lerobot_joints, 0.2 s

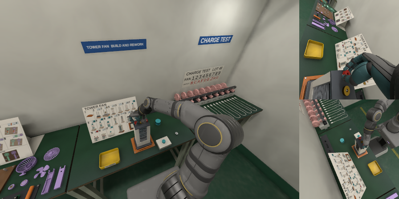R joints -96 -22 -91 117 7 35 -51, 455 60 261, 1 0 -100, 70 71 0, 11, tips 12 26 104, 20 47 105, 5 53 105. Torso joints 569. Base. Camera 20 128 776, 75 -29 -60, -36 -93 0
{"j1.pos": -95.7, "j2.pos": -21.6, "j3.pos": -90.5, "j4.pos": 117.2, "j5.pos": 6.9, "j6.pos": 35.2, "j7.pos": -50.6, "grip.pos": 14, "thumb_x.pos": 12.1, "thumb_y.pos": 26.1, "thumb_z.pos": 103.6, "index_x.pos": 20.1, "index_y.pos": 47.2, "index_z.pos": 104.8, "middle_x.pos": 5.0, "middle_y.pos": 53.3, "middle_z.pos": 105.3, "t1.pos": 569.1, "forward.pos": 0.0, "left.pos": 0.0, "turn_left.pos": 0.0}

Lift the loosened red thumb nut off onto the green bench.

{"j1.pos": -111.9, "j2.pos": -39.1, "j3.pos": -100.4, "j4.pos": 103.2, "j5.pos": -3.8, "j6.pos": 55.6, "j7.pos": -70.5, "grip.pos": 0, "thumb_x.pos": 11.4, "thumb_y.pos": 37.4, "thumb_z.pos": 100.0, "index_x.pos": 19.2, "index_y.pos": 43.4, "index_z.pos": 103.8, "middle_x.pos": 5.0, "middle_y.pos": 45.3, "middle_z.pos": 102.3, "t1.pos": 569.1, "forward.pos": 0.2, "left.pos": 0.2, "turn_left.pos": 0.0}
